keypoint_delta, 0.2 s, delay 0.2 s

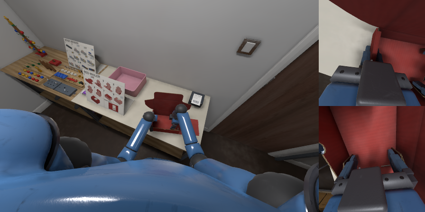R 107 815 356, -15 99 2, 13 0 99, 92. L -57 822 405, 5 91 42, 99 0 -13, 13. Base. Camera 848, 0 84 54, 100 0 0

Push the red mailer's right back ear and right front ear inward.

R538495497484495510494500488 L501505500486500502512501498 B500500500
